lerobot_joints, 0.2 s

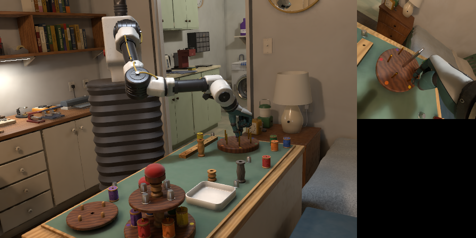R joints -3 53 92 77 -55 -38, 433 -433 86, 4 2 -100, 84 53 4, 0, tips 15 38 124, 16 55 126, 7 44 70, -10 40 63, -22 39 57. Torso joints 446. Base. Camera 17 -1673 479, 13 96 -24, 99 -15 -7
{"j1.pos": -2.5, "j2.pos": 53.4, "j3.pos": 92.5, "j4.pos": 76.9, "j5.pos": -55.1, "j6.pos": -38.0, "grip.pos": 0, "thumb_x.pos": 15.2, "thumb_y.pos": 37.9, "thumb_z.pos": 124.4, "index_x.pos": 16.1, "index_y.pos": 55.2, "index_z.pos": 125.9, "middle_x.pos": 6.8, "middle_y.pos": 43.7, "middle_z.pos": 70.5, "ring_x.pos": -9.6, "ring_y.pos": 40.2, "ring_z.pos": 62.7, "little_x.pos": -21.6, "little_y.pos": 39.3, "little_z.pos": 56.5, "t1.pos": 445.6, "forward.pos": 0.0, "left.pos": 0.0, "turn_left.pos": 0.0}

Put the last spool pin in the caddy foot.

{"j1.pos": -1.9, "j2.pos": 52.8, "j3.pos": 91.8, "j4.pos": 76.6, "j5.pos": -55.6, "j6.pos": -38.5, "grip.pos": 0, "thumb_x.pos": 15.8, "thumb_y.pos": 41.3, "thumb_z.pos": 123.5, "index_x.pos": 16.9, "index_y.pos": 50.8, "index_z.pos": 124.7, "middle_x.pos": 6.8, "middle_y.pos": 43.7, "middle_z.pos": 70.4, "ring_x.pos": -9.6, "ring_y.pos": 40.3, "ring_z.pos": 62.7, "little_x.pos": -21.4, "little_y.pos": 39.3, "little_z.pos": 56.4, "t1.pos": 445.6, "forward.pos": 0.0, "left.pos": 0.1, "turn_left.pos": 0.0}
